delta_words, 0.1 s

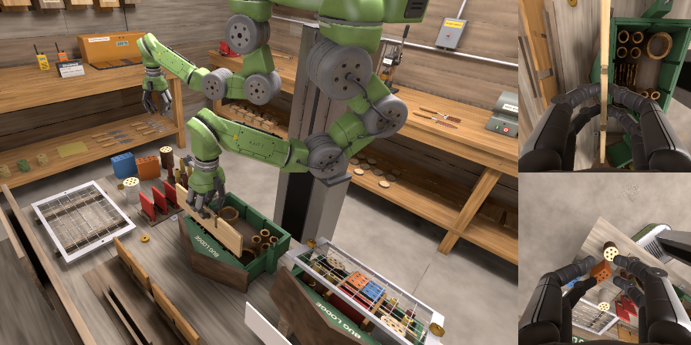R -388 518 1154, 1 100 0, 99 -1 -13, 25, tips 18 -21 146, 18 21 147, -18 21 147, -18 -20 147. L -107 559 603, -4 100 2, 68 1 73, 2, tips 18 8 146, 18 -10 146, -18 -10 146, -18 8 146. Base. Camera 1581, 4 57 82, 100 -7 0

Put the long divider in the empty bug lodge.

R right 0 open 1t500500500i500500500m500500500r500500500 L right 40 down 2 away 42 tipaway 1 tipright 1 close 2t500476486i500535477m500535478r500465477 B500500500
